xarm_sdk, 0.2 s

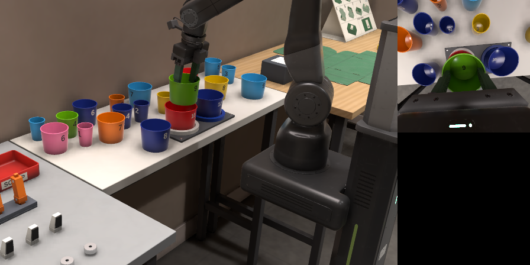R 430 62 956, 16 -1 -99, 0 -100 1, 62. Base. Camera -489 1200 1478, 54 -72 -42, -78 -62 6
arm.set_servo_cartesian([430.2, 61.6, 956.1, 179.6, -9.3, 0.3])
arm.set_gripper_position(481)
base.move(0.0, 0.0, 0.0)

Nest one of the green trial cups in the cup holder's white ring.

arm.set_servo_cartesian([430.8, 69.0, 954.7, 180.1, -9.3, 0.3])
arm.set_gripper_position(505)
base.move(0.1, 0.0, 0.0)
